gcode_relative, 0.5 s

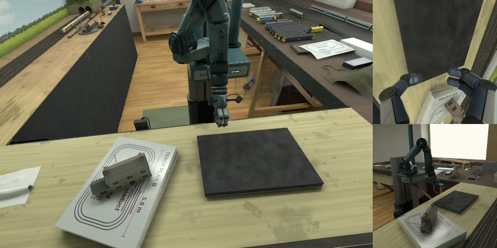R 418 -16 102, 54 -6 -84, 84 6 53, 40, tips 0 -28 108, 10 27 109, -10 26 109. Camera 918 -157 609, -72 1 -69, 9 99 -7

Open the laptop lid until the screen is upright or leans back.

G91 G1 X-37.4 Y87.1 Z-41.7 A3.4 B-5.0 C-2.3 S39.8
